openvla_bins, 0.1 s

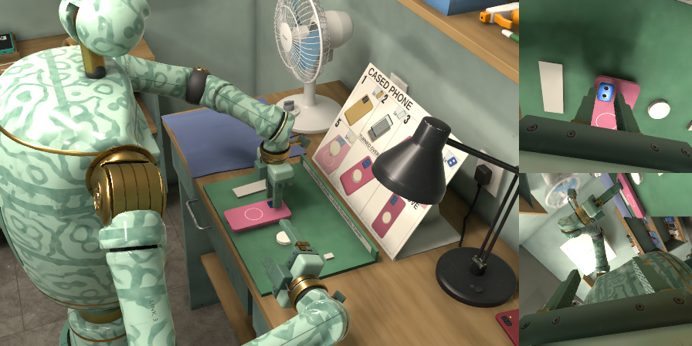R 34 138 1274, -37 -56 74, -36 82 44, 84. L 35 60 1580, -1 80 60, 37 56 -74, 29. Base. Camera 1045, 0 -80 -60

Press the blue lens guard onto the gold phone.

128 128 128 128 128 128 196 128 128 128 128 128 128 16 128 128 128
